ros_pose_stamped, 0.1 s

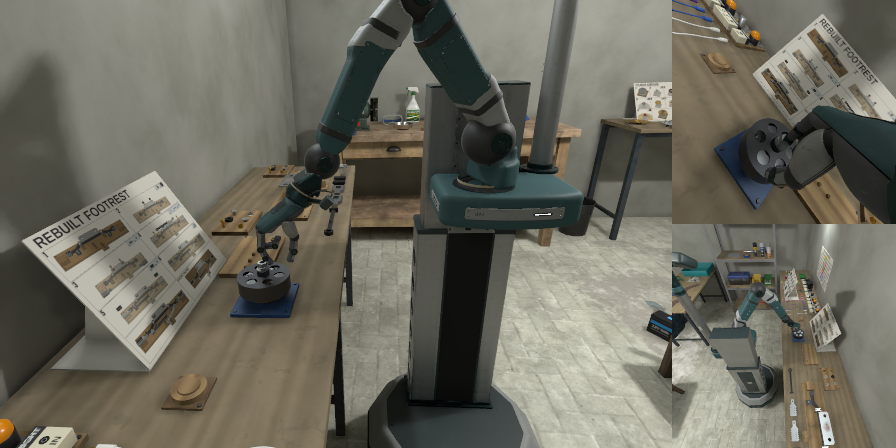R 214 -471 107, 0 0 -100, 28 -96 0, 19, tips 15 21 124, 16 65 124, 7 44 74. Base. Camera 966 -264 508, -92 -9 -39, -8 100 -4
pose: {position: {x: 0.2143, y: -0.4712, z: 0.1068}, orientation: {x: -0.990, y: -0.142, z: 0.000, w: 0.000}}
gripper: {position: 0.0186}
thumb: {thumb_x: 0.0145, thumb_y: 0.0207, thumb_z: 0.1242}
index: {index_x: 0.0157, index_y: 0.0649, index_z: 0.1244}
middle: {middle_x: 0.0067, middle_y: 0.0437, middle_z: 0.0737}
base: {forward: 0.0000, left: 0.0000, turn_left: 0.000}

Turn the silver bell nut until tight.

pose: {position: {x: 0.2215, y: -0.4726, z: 0.1067}, orientation: {x: -0.989, y: -0.151, z: 0.000, w: 0.000}}
gripper: {position: 0.0216}
thumb: {thumb_x: 0.0147, thumb_y: 0.0208, thumb_z: 0.1242}
index: {index_x: 0.0157, index_y: 0.0719, index_z: 0.1254}
middle: {middle_x: 0.0066, middle_y: 0.0439, middle_z: 0.0734}
base: {forward: -0.0001, left: 0.0000, turn_left: 0.000}
